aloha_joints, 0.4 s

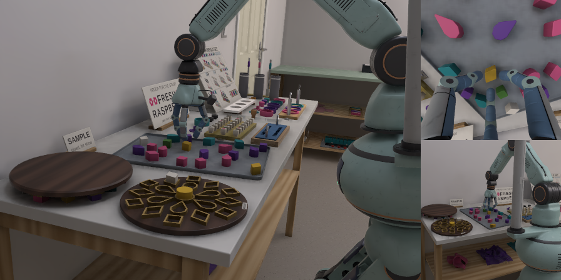R joints -11 37 96 -2 40 -33, 501 102 54, -1 0 -100, 70 71 0, 35, tips 0 -25 147, 22 13 147, -22 12 147. Torso joints 280. Base. Camera -58 1112 365, 41 -87 -27, -89 -44 5
[-0.190, 0.642, 1.682, -0.029, 0.696, -0.581, 0.24, 0.000, -0.025, 0.147, 0.022, 0.013, 0.147, -0.022, 0.012, 0.147, 0.280, 0.000, 0.000, 0.000]

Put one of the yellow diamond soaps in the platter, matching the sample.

[-0.190, 0.648, 1.684, -0.033, 0.685, -0.576, 0.24, 0.000, -0.025, 0.147, 0.022, 0.013, 0.147, -0.021, 0.012, 0.147, 0.280, 0.000, 0.000, 0.000]
